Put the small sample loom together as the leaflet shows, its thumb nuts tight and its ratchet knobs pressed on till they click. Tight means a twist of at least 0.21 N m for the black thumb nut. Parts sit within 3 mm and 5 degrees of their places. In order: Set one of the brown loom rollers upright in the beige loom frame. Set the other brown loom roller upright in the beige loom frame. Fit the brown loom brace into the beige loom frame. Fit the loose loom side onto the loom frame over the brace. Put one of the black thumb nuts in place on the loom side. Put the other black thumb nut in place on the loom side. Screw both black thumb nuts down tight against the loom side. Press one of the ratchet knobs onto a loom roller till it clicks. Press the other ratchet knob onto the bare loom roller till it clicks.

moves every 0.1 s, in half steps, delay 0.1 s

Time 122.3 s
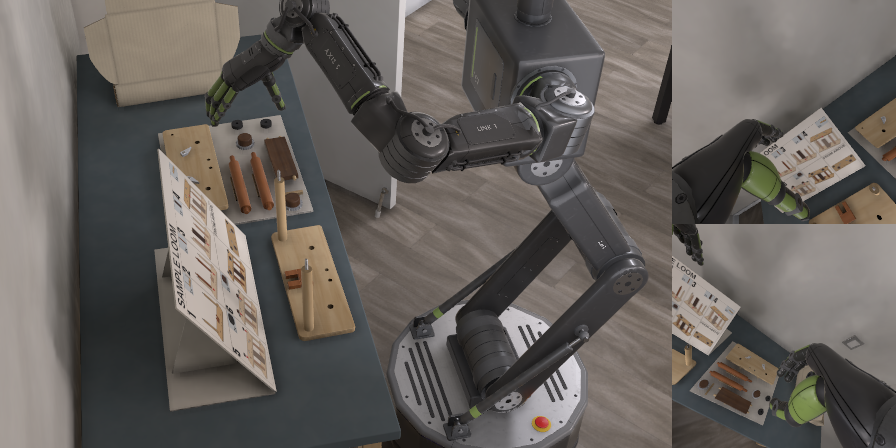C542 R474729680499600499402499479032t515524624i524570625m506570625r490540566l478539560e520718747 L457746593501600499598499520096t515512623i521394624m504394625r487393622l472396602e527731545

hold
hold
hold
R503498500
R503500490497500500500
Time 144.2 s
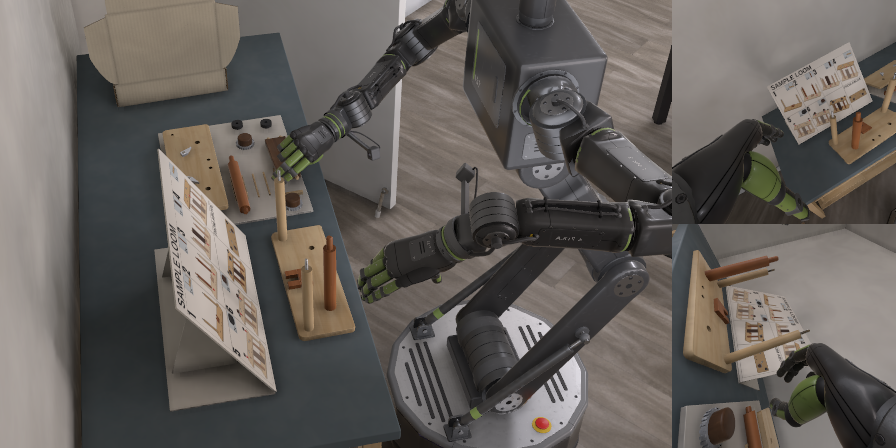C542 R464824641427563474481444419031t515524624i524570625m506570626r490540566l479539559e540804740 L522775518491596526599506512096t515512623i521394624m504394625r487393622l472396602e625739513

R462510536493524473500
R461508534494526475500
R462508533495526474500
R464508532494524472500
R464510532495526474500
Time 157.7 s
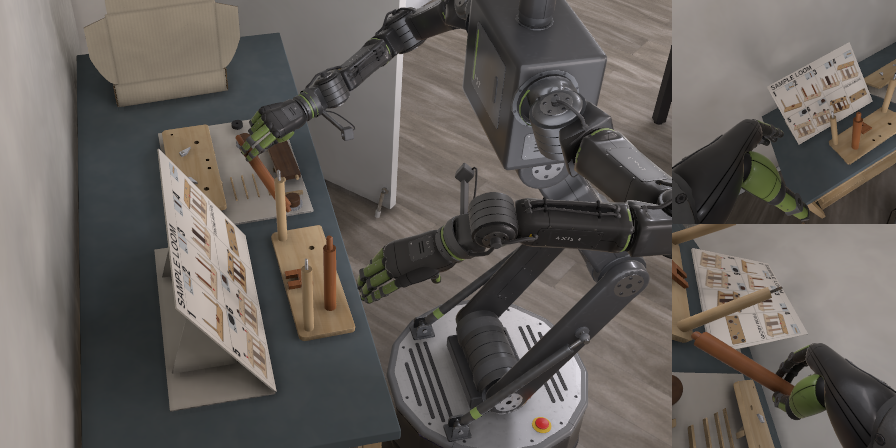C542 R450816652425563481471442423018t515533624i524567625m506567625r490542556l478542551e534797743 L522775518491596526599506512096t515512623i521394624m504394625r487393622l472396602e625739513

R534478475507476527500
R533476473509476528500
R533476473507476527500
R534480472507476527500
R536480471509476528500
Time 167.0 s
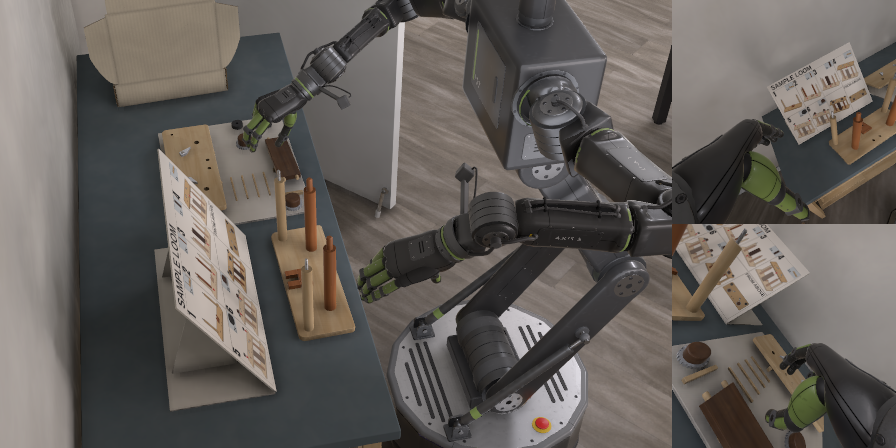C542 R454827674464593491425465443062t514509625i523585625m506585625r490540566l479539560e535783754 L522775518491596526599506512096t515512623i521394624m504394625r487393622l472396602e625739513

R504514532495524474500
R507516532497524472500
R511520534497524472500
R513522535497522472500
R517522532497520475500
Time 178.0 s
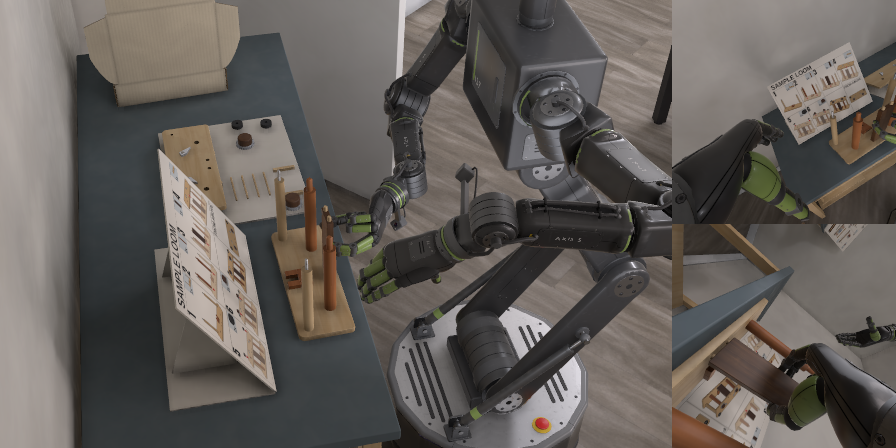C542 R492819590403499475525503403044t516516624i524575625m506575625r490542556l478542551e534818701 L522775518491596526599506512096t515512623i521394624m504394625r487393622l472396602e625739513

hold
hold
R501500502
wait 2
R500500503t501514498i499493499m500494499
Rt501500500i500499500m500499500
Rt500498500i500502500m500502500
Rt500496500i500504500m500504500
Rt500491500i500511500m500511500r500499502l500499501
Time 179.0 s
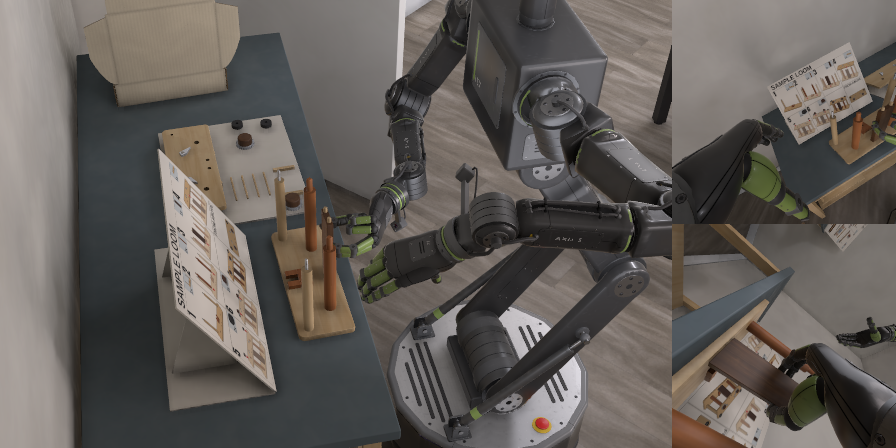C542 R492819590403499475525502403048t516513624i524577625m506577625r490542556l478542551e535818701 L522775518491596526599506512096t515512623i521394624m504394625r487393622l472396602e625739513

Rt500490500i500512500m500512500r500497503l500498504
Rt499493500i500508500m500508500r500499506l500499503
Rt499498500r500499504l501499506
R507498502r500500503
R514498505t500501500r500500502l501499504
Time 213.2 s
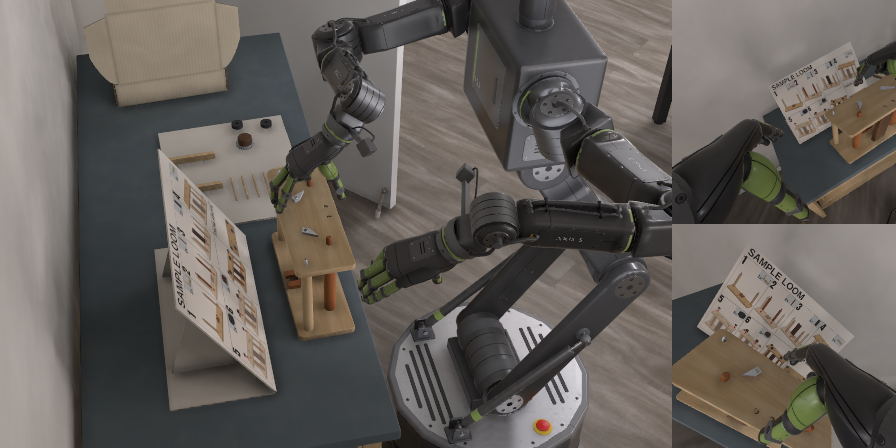C542 R482792585500600498403500475096t515488623i523606624m506607625r490540566l479539560e495761667 L523774516491596525599506512096t515512623i521394624m504394625r487393622l472396602e626739512

B502538508
B502545510
B502549511
B501550512
B501550511
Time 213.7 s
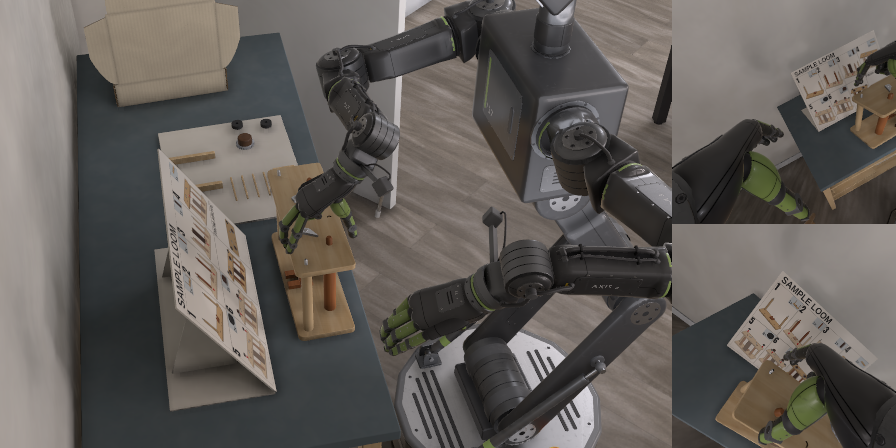C542 R489792557500600499404500472096t515488623i523606624m506607625r490540566l479539560e498761643 L531775489490596526599506516096t515512623i521394624m504394625r487393622l472396602e634739492

B502547510
B502541509
B501533508
B501524506
B501514503
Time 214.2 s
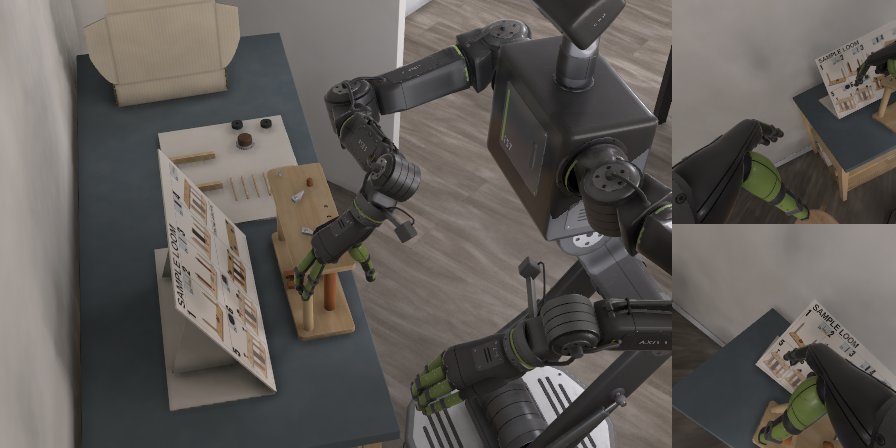C542 R496792530500600499405499468096t515488623i523606624m506607625r490540566l479539560e503761614 L542775464489596525598506520096t515512623i521394624m504394625r487393622l472396602e645739468

hold
hold
hold
hold
hold
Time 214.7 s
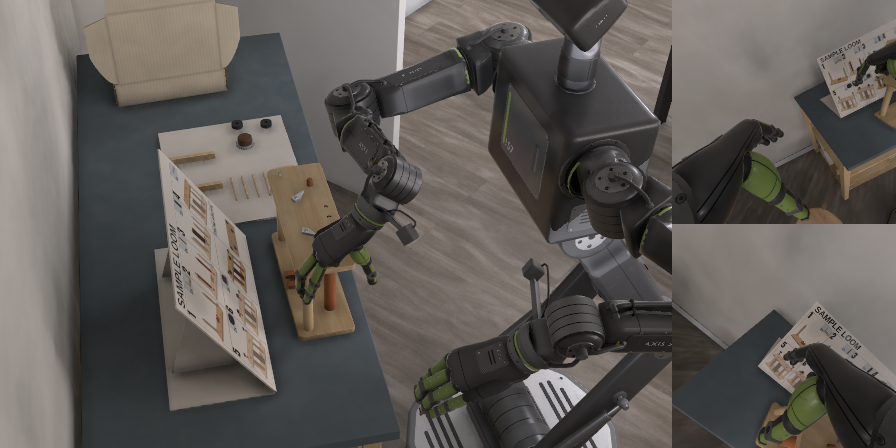C542 R496792531500600498405500468096t515488623i523606624m506607625r490540566l479539560e503761613 L541774465490596525598506519096t515512623i521394624m504394625r487393622l472396602e645739467

hold
hold
hold
hold
hold
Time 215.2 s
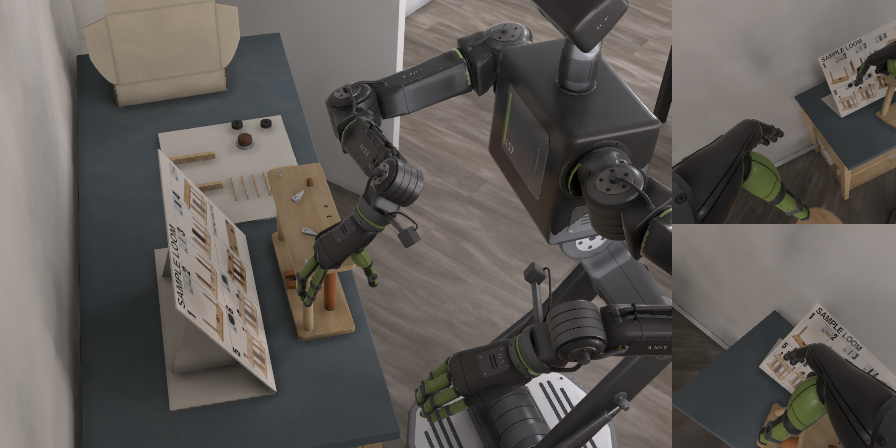C542 R497792530500600498405499468096t515488623i523606624m506607625r490540566l479539560e503761612 L542775463489596525598506520096t515512623i521394624m504394625r487393622l472396602e645739467

hold
hold
hold
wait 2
Li501500500r500513502l500503502
Li502500500m501500500r500546492l502524507
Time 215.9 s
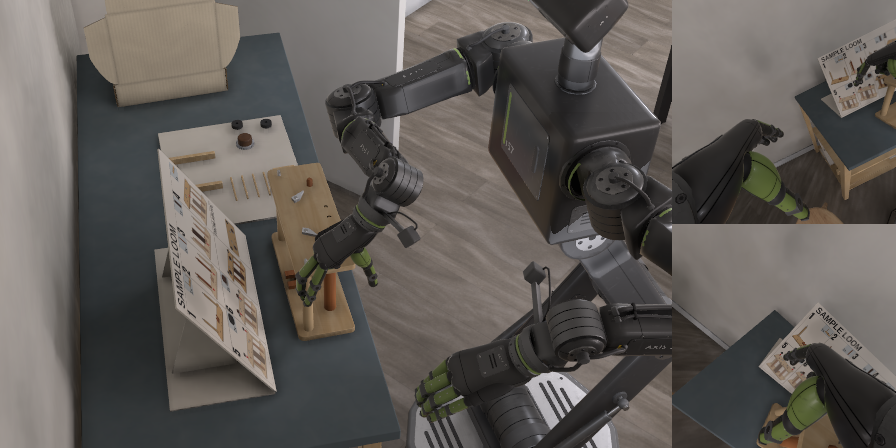C542 R497792530500600498405499468096t515488623i523606624m506607625r490540566l479539560e503761612 L542775464489596525598506520096t515512623i521394624m504394625r487393622l472396602e645739467

Li502500500m502500500r502561468l506556494
Lr503550450l507561465
Lr502522454l505538452
Li501500500r501505475l501510466
Lr500500491l500500488
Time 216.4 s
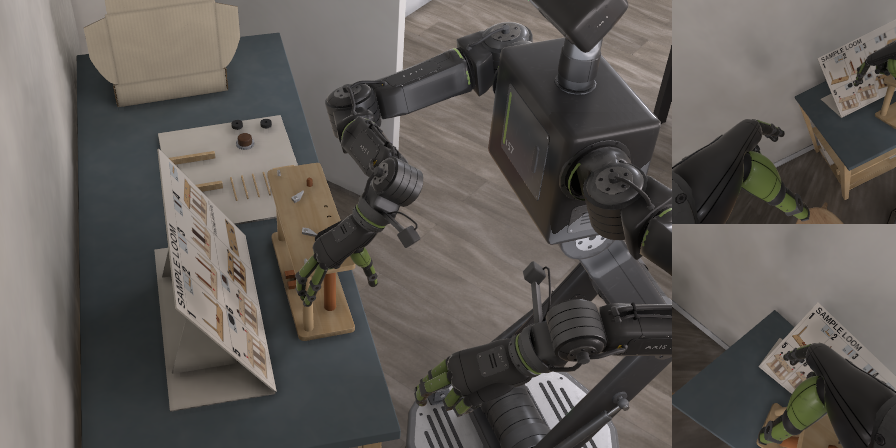C542 R496792530500600498405499468096t515488623i523606624m506607625r490540566l479539560e503761613 L542775464489596525598506520096t515512623i523394624m506394625r490460572l479462568e645739467

Lr500500497l501500498
Ll501500498
Ll500499497
Ll500500498
R499498506t500515502i500489501m500491500 Lt500492501i500511501m500508500
R491496514497498500500t500519502i500485501m500488500 Lt500488501i500515501m500512500
R480494530496496498500i500487500m500488500 Lt500488501i500514500m500512500l500500499
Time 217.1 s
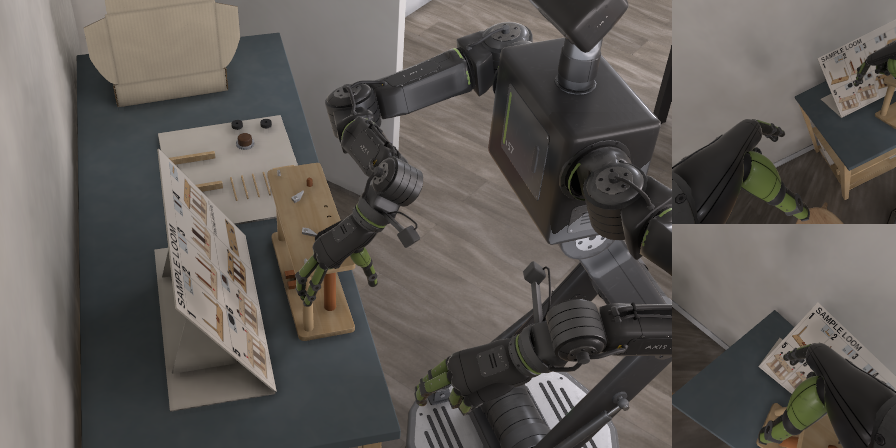C542 R496792530500600498405499468096t515490623i523603625m506605625r490540566l479539560e503761613 L542775464489596525598506520096t515511623i524397625m506395625r490460566l479461560e645739467

R462492553493494498500t500513500i500489500m500488500 Lt500488500i500511500m500512500
R448490571492492496500t500512500i500488500m500488500 Lt500487500i500512500m500512500
R443488585492492496500t500513500i500487500m500488500 Lt500487500i500513500m500512500
R442488590492492496500i500488500m500488500e489504606 Lt500488500i500512500m500512500
R448492594492492496500t500502500i500495500m500489500e497504607 Lt500489500i500505500m500512500
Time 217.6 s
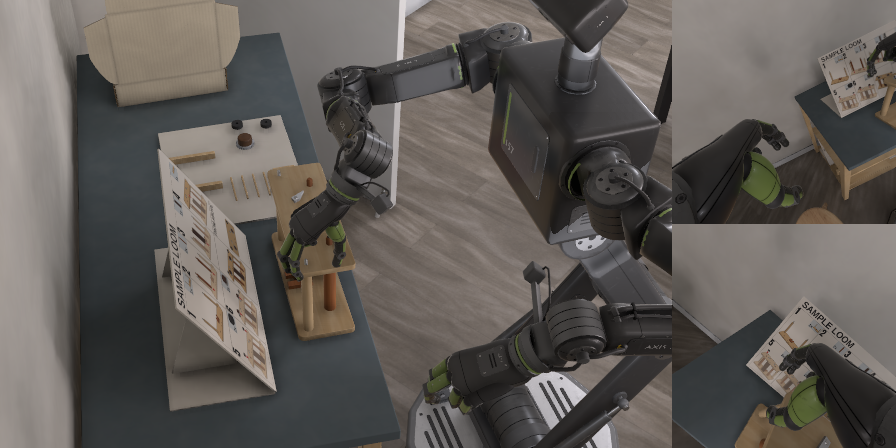C542 R484790547503600492407500462049t515517625i523579625m506583625r490540566l479539560e498763638 L542775464489596525598506520054t515488624i524422625m506417625r490460566l478461559e645739467

R450492597492494496500t500502500i500496500m500495500e506508608 Lt500492500i500504500m500505500
R454496599493498498500t500499500i500499500m501500500e512506600 Lt500498500m500505500
R458498601495498496500t500508498i500495499m500498499r500500499l500501498e519502596 Lt500501500i500501500m500501500
R464498602t500501500i500499500m500499500r499500500l500500499e525498594 Lt500492498i499505499m500506498r500499498l501500499
R466500605498500497500t500509499i500495500m500494499r500500499l500500498 Lt500499500i500501500m500501500r500499500l501500500
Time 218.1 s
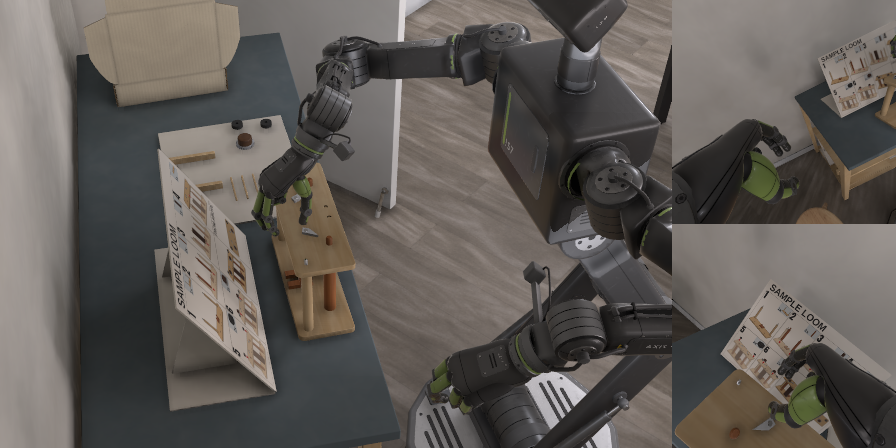C542 R471789573507599486409500458037t515522624i523572625m506575625r490540565l478539559e503764666 L542774464489596525598506520039t515481624i524427625m506427625r490460566l478461559e645739467

R469504605498502497500t500498501i500502501m500499501r500500501l500500501 Lt501491498i499505499m500504499r500500499l501500499
R473508605499504498500 Lt500503501i500498501m501498501r500500501l500500501
R479510606500504497500
R480512607502504499500 Lm500498501
R482512606502506499500l501500500
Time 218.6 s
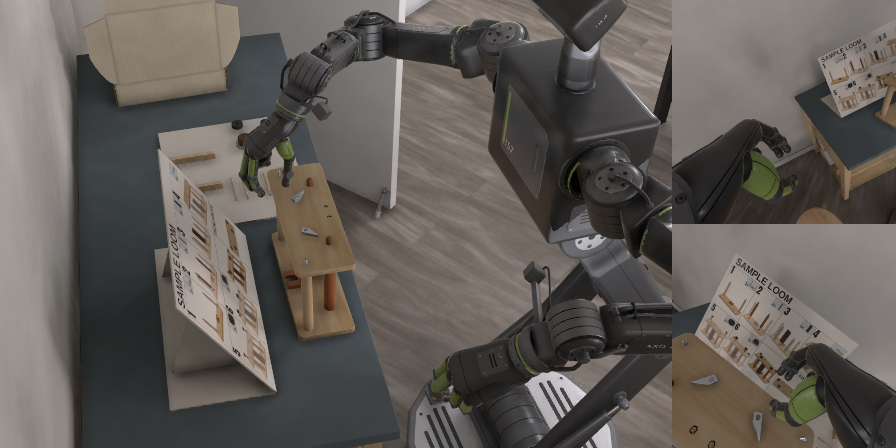C542 R463791602509598485408502460037t515521625i523573626m506573626r490540566l478539560e514764689 L542775464489596525598506520035t515478624i523428626m507428625r490460566l479461560e645739467

R484516606502506499500
R487520607503508500500
R490522607503508500500
R492524606504508499500
R492526603504508499500
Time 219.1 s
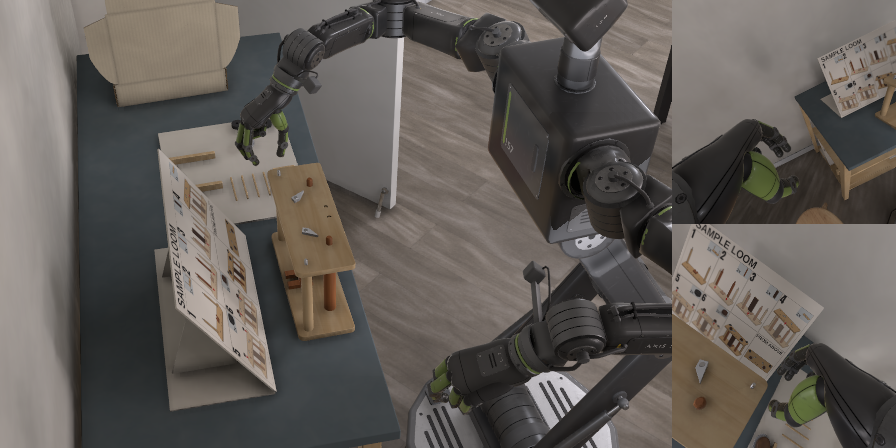C542 R460796628508599486406503466037t515521625i523574626m506573626r490540566l479539560e527761702 L542775464489596525598506520036t515479624i523428626m506428626r490460566l479461560e645739467

R494528602504510502500
R494530602504510502500
R495532601506510501500
R494536599506510501500
R494540599504510502500
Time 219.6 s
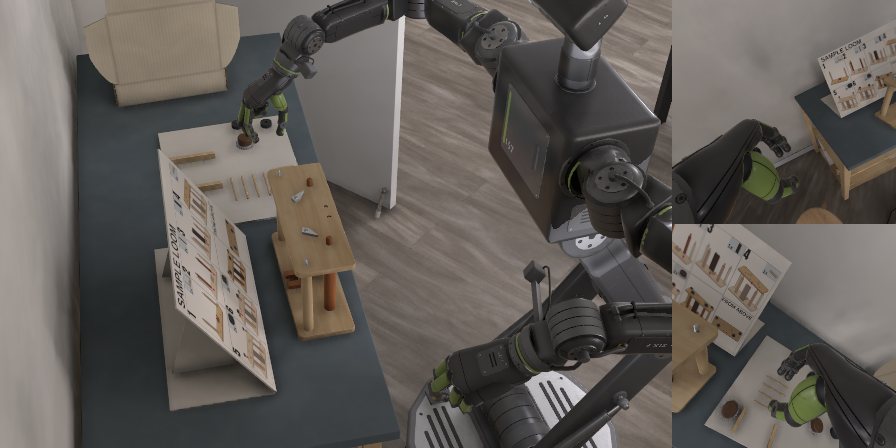C542 R457805657507599490403504474037t515521625i523574626m506573626r490540566l479539560e540755712 L542774464489596525598506520036t515479624i523428626m506428626r490460566l479461560e645739467

R494542599504510502500
R494544599507510502500
R493546595507510502500
R493550595505510504500
R492550590505508504500
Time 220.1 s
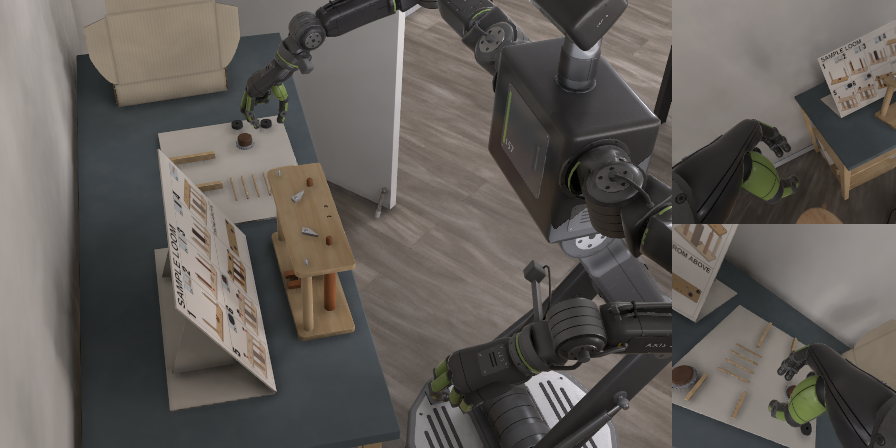C542 R455819686504600494401503484037t515521625i523574626m506573626r490540566l479539560e547751715 L542774464489596525598506520036t515479624i523428626m506428626r490460566l479461560e645739467

R491552592505508504500
R491554589505510504500
R491552582505508504500
R491544569505506504500
R493530548504506502500
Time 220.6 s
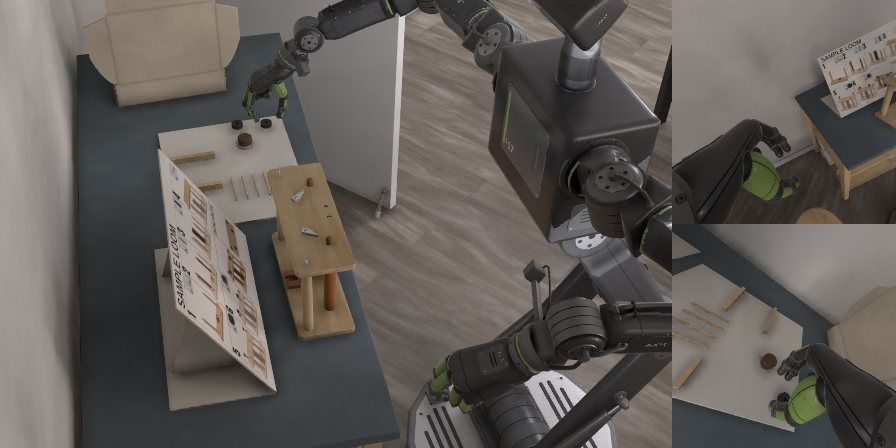C542 R453832709501600498400501491037t515521625i523574626m506573626r490540566l479539560e546754714 L542774464489596525598506520036t515479624i523428626m506428626r490460566l479461560e645739467

R497518530
R498506511
R500500503501500502500
hold
hold
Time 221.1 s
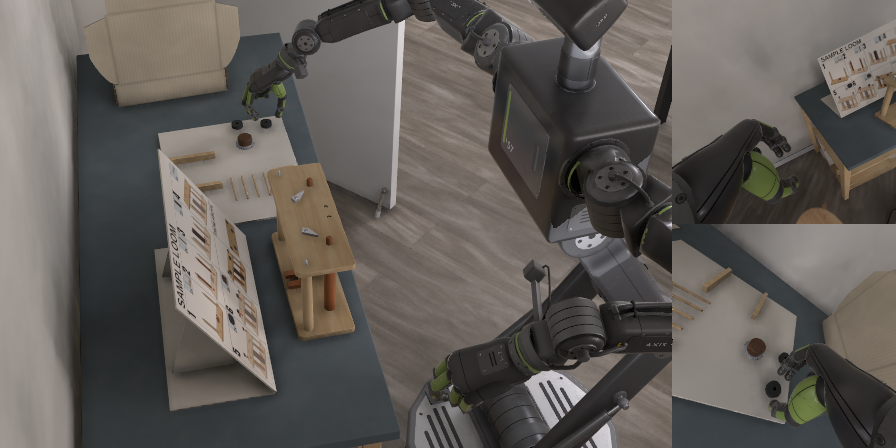C542 R452837716500600500400500494037t515521625i523574626m506573626r490540566l479539560e544758713 L542774464489596525598506520036t515479624i523428626m506428626r490460566l479461560e645739467

hold
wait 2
R500498497 L500500497
R502498496
L500500497
hold
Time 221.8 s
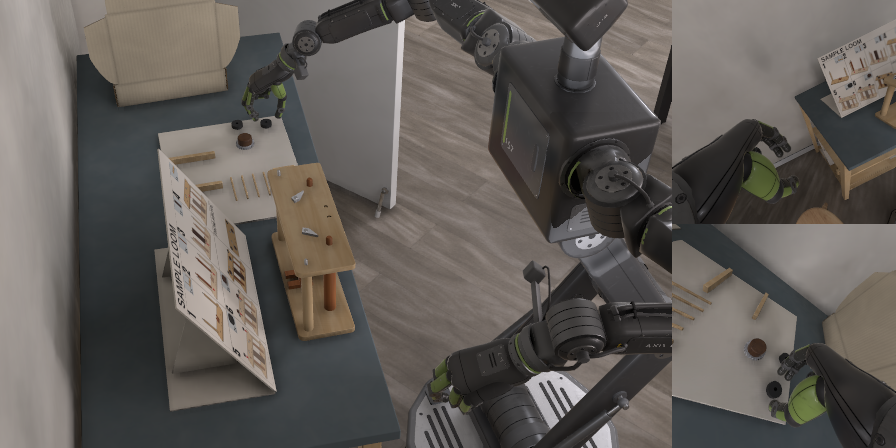C542 R452837715500600500400500494037t515521625i523574626m506573626r490540566l479539560e544757713 L542775464489596525598506520036t515479624i523428626m506428626r490460566l479461560e645739467

R500498500
Ri500499500m500499500
R499500498
R499504498
R498510501e492502496
R498518501
R498518501
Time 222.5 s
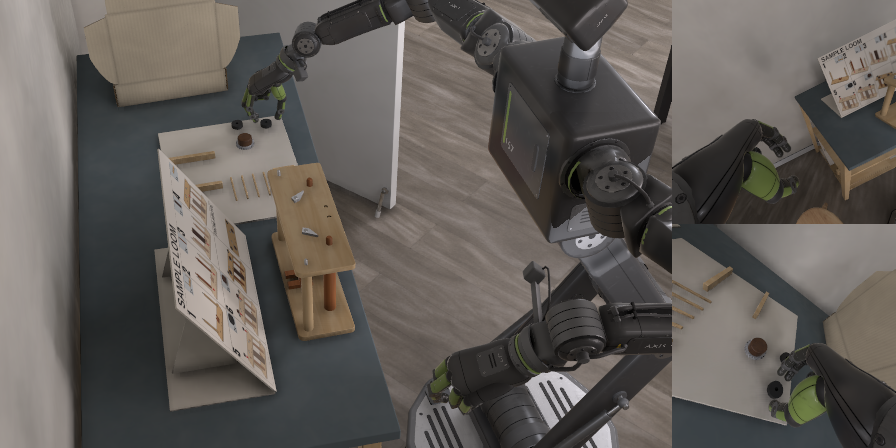C542 R452839716500600500400500494037t515521625i523573626m506572626r490540566l479539560e543758713 L542775464489596525598506520036t515479624i523428626m506428626r490460566l479461560e645739467

R502520499
R500512500
R500506500
R500502500
hold
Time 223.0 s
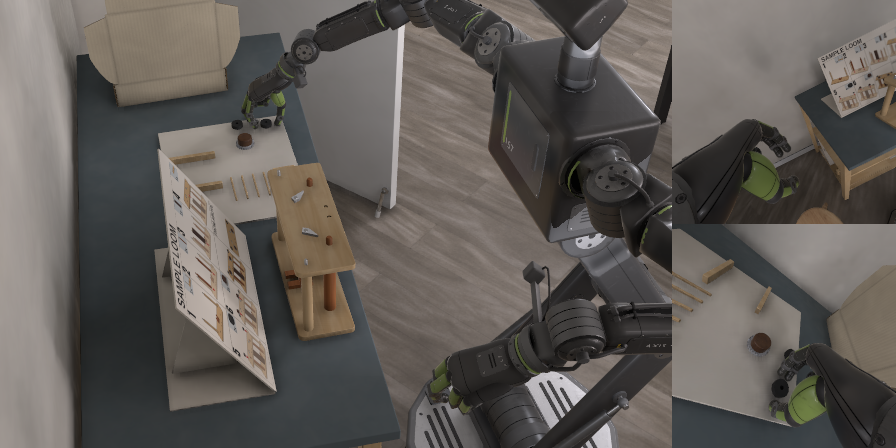C542 R451843716500600500400500494037t515521625i523573626m506572626r490540566l479539560e542760712 L542775464489596525598506520036t515479624i523428626m506428626r490460566l479461560e645739467

hold
Rt500506500i500494500m500494500
hold
Ri500493500m500494500
Rt500505500i500493500m500494500
Rt500505500i500493500m500494500
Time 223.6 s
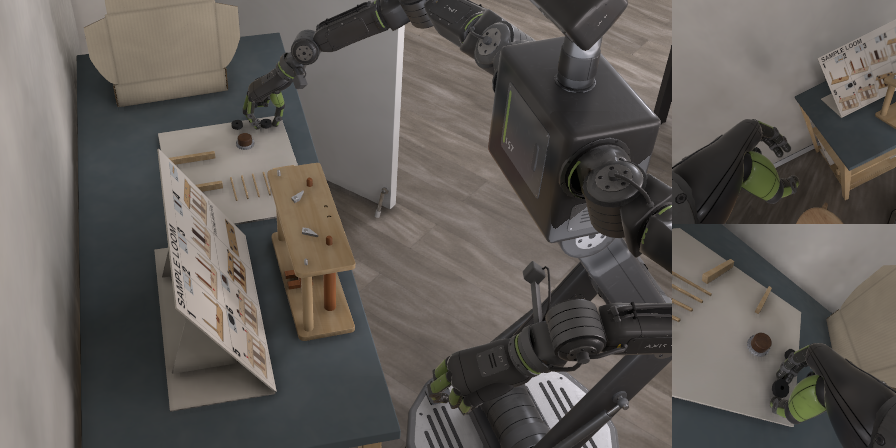C542 R451843716500600500400500494025t515526625i523567626m506566626r490540566l479539560e541761712 L542775464489596525598506520036t515479624i523428626m506428626r490460566l479461560e645739467

Rt500502500i500493500m500499500
Rt500503499i500497499m500498499
Rt500510497i499496498m500495498r500500498l500500499
Rt501516495i499494497m500493497r500500497l500500497
Rt501513496i499495498
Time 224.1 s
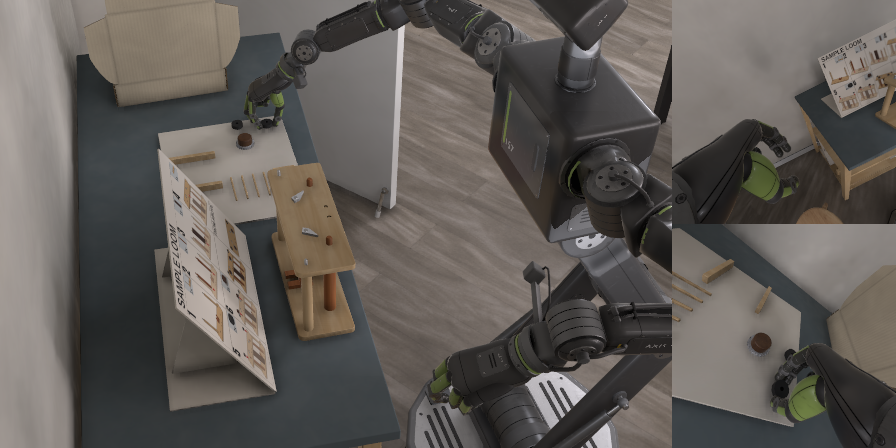C542 R451843716500600500400500494021t515527625i524562626m506564626r490540566l479539560e542761712 L542775464489596525598506520036t515479624i523428626m506428626r490460566l479461560e645739467

Rt501512497i499494498r500500497l501500497
Rr500500497l501501498
Rl501501498
Rt501513497r500500497l500500498
Rl500500498
R502496499t501514496r500500497l500500498
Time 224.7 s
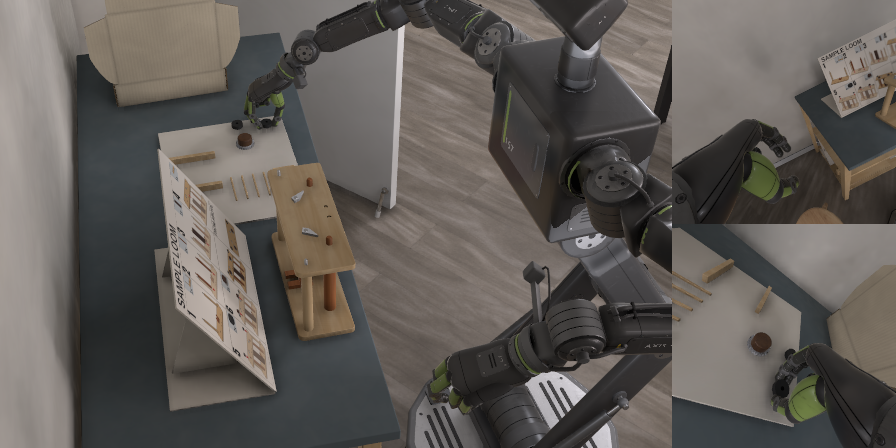C542 R451843716500600500400500494019t515528624i524562625m507563625r490540561l479540555e541761712 L542775464489596525598506520036t515479624i523428626m506428626r490460566l479461560e645739467

R502490499l500501498
R502482499i499493498m499493497r500501498l500501498
R498472491500496500500t501514496
R496464478500490500500l500501499
R492458459497482500500t501515496r499501499
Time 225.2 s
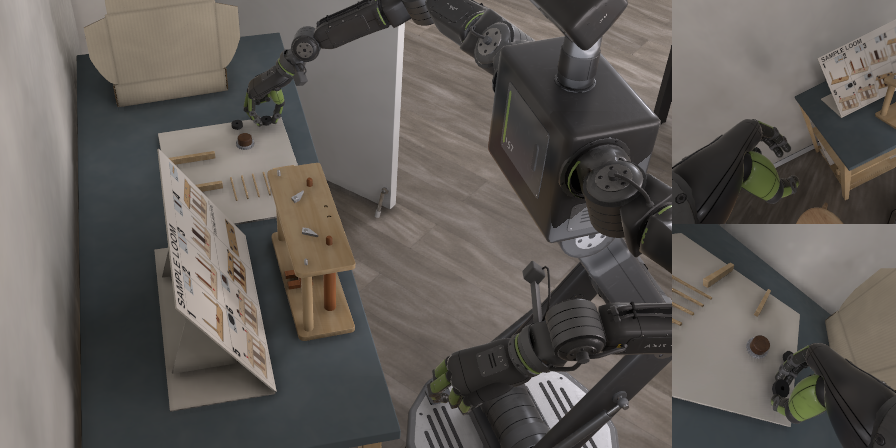C542 R451840715500600500400500493019t516528624i524562625m506563625r491541557l479541552e542759712 L542775464489596525598506520036t515479624i523428626m506428626r490460566l479461560e645739467

R490458443496476501500
R487458425496470501500m500492497r499501499
R485460416496466501500t501516496i499492498r500502499
R487460412496464501500
R490460413496464501500
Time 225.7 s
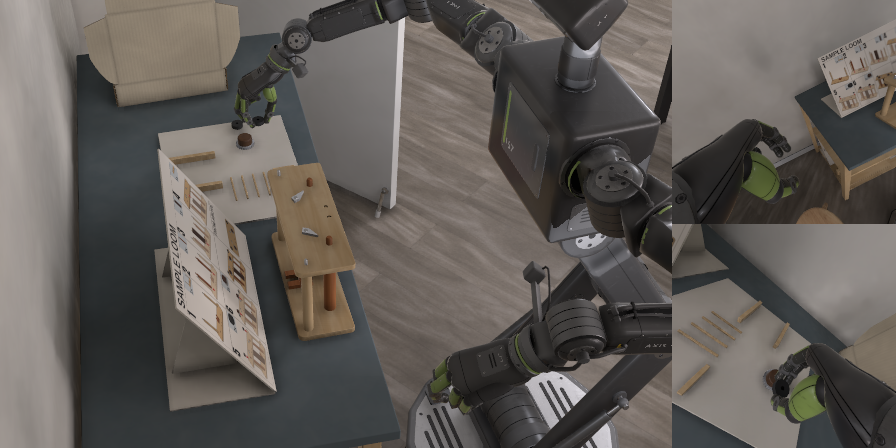C542 R447828696500600497406499466019t515529624i524562626m506563625r490543556l478542551e540758711 L542775464489596525598506520036t515479624i523428626m506428626r490460566l479461560e645739467

R492460412497464502500
R492460412495462504500
R494460412495462504500e472504483
R496460411495464504500
R500460413497464502500
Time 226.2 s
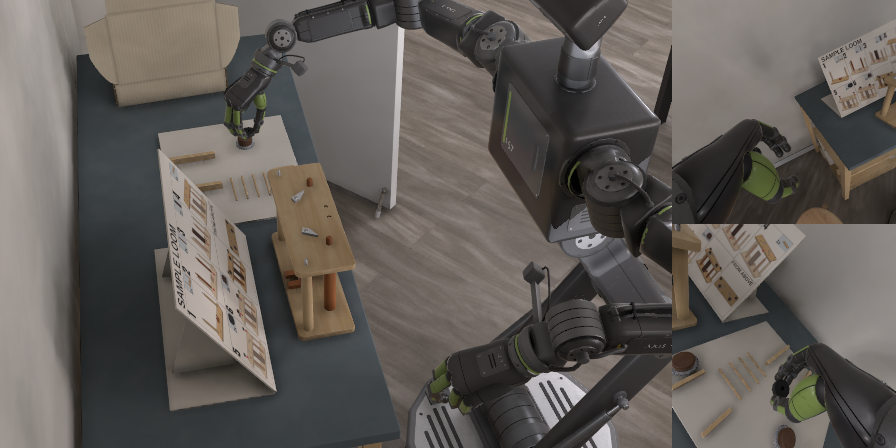C542 R445818671499600493424495436019t515529625i524561626m506563625r490543556l478542551e533760707 L542775463489596525598506520036t515479624i523428626m506428626r490460566l479461560e645739467

R502464412497464502500
R504462412495464504500
R506462411496464505500
R509464411498464504500
R512466412498464504500
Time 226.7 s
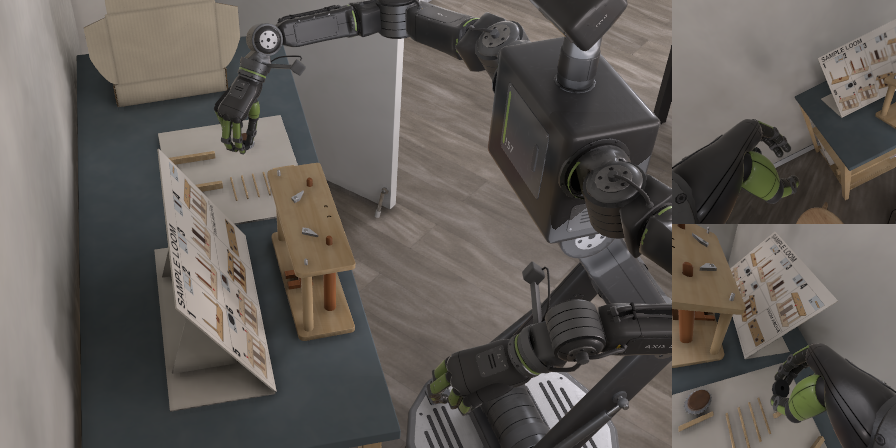C542 R445809649499600490447491416019t515529625i524561626m506563625r490543556l478542551e526763701 L542775463489596525598506520036t515479624i523428626m506428626r490460566l479461560e645739467

R514466412498464504500
R517468415498464504500
R518468417499464506500e462494459
R521470417499464506500
R524472415499464506500
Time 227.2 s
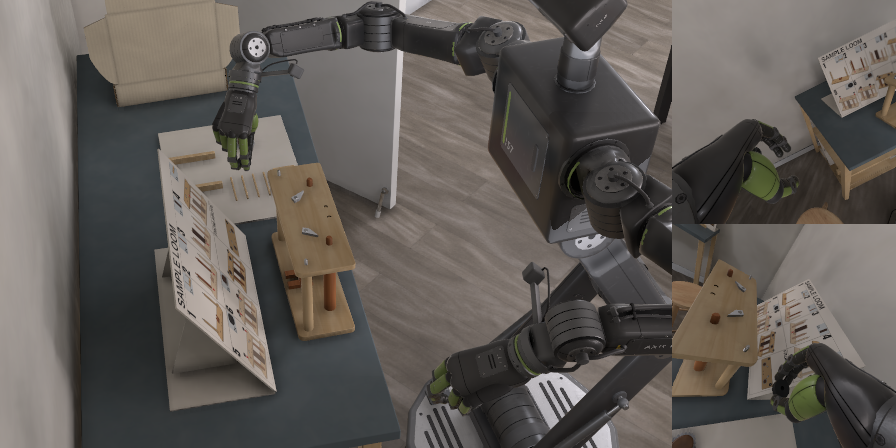C542 R448800625498599489479489403019t515529625i524561626m506563625r490543556l478542551e516764691 L541775463489596525598506520036t515479624i523428626m506428626r490460566l479461560e645739467

R526476418501466504500
R528478420501464504500
R530478420501464504500
R532482422502464503500
R533484423502464503500
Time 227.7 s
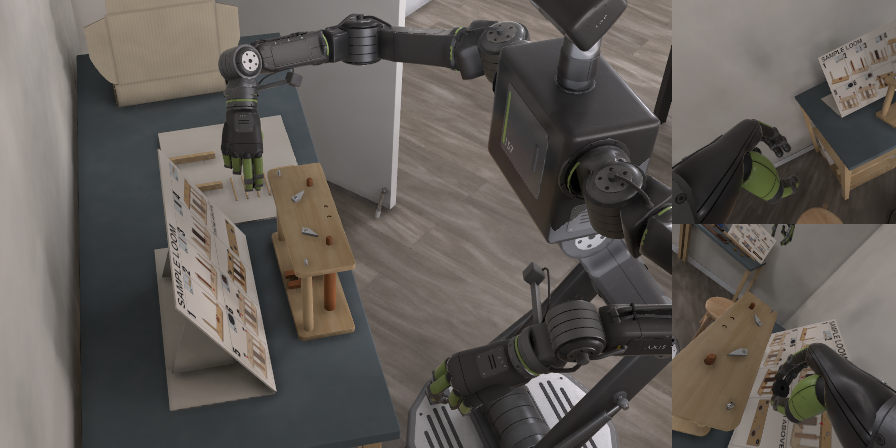C542 R455794602497599489514490401019t515529625i524561626m506563625r490543556l478542551e507764676 L542775463489596525598506520036t515479624i523428626m506428626r490460566l479461560e645739467

R536488424502464503500e473490433
R538488427504464502500e477488432
R539492429504464502500e479488428
R539494429504464502500
R540496433504466502500
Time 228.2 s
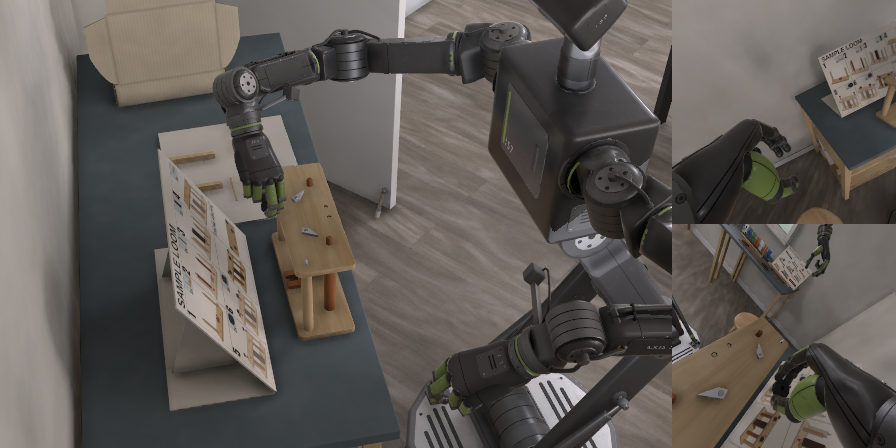C542 R465791580498600492547494412019t515529625i524561626m506563625r490543556l478542551e500761658 L542775463489596525598506520036t515479624i523428626m506428626r490460566l479461560e645739467

R543500433506464501500
R542502436506464501500
R543504438504466499500
R539506446506468498500
R534506455504472499500
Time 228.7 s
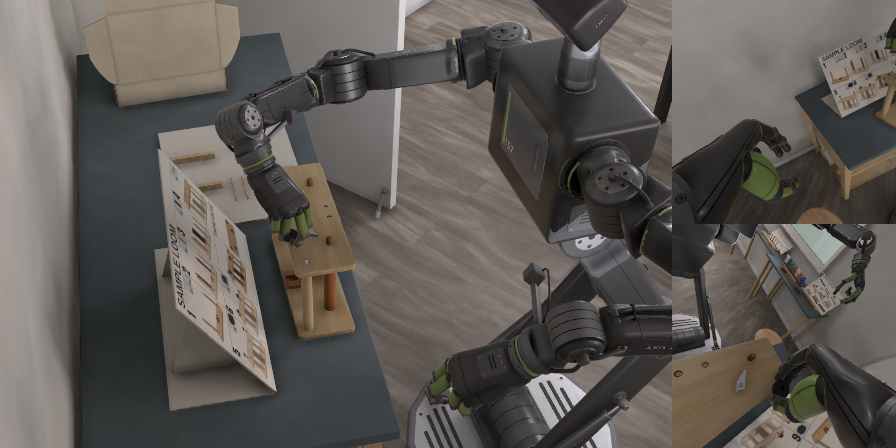C542 R476792562499600497574498432019t515528625i524561626m506563625r490543556l478542551e498759636 L542775463489596525598506520036t515479624i523428626m506428626r490460566l479461560e645739467

R525502469503480500500
R515500484503490500500
R506500495500496500500
hold
hold
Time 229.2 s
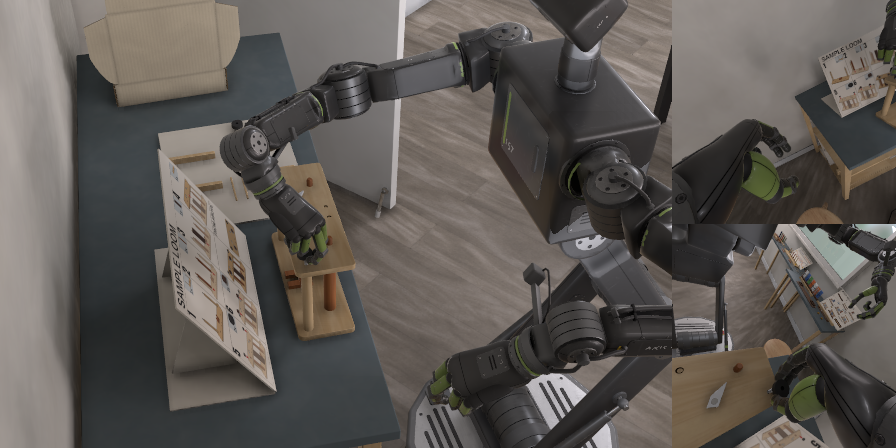C542 R481793554500600500584500445019t515529625i524561626m506563625r490543556l478542551e499758625 L542775463489596525598506520036t515479624i523428626m506428626r490460566l479461560e645739467

Rt502516495i498492497m500493497
hold
hold
hold
hold
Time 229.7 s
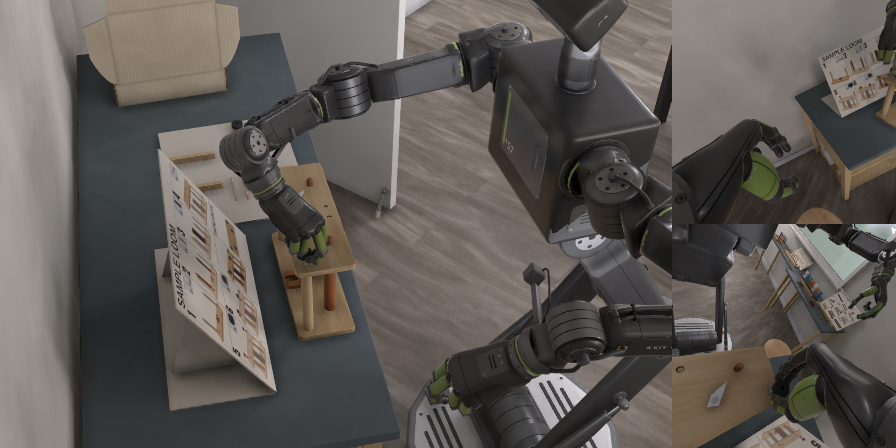C542 R481793554500600500584500445019t516529624i523562625m506563625r490543556l478542551e499758625 L542775463489596525598506520036t515479624i523428626m506428626r490460566l479461560e645739467

hold
R502498506
hold
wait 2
R504500505
R503502508
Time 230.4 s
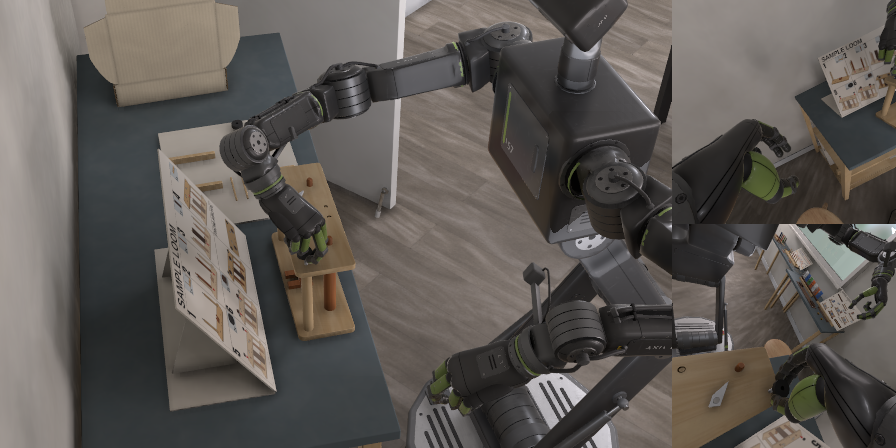C542 R481793554500600500583500445019t516529624i523562625m506563625r490543556l478542551e499758625 L542775463489596525598506520036t515479624i523428626m506428626r490460566l479461560e645739467

R504504509
R504504509
hold
hold
hold
